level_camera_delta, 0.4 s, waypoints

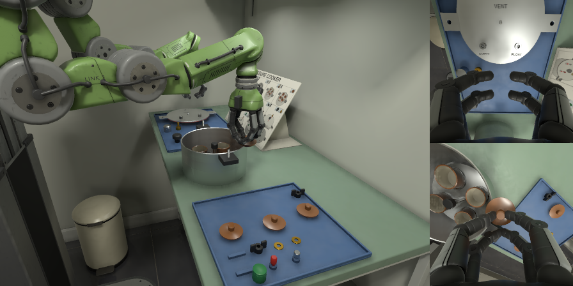R 87 304 716, 1 100 0, 82 -1 -57, 11, tips 18 -14 146, 18 13 146, -18 5 145, -18 -5 145. L -108 319 1246, 0 100 0, 95 0 30, 24, tips 18 20 131, 18 -20 131, -18 -20 131, -18 20 131. Base. Camera 465, 0 41 91, 100 1 0

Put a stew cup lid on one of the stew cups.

R423520619500485501489t500515493i500477489m500480489r500520489 L500500500500500500501t500500500i500499500m500499500r500500500 B500500500
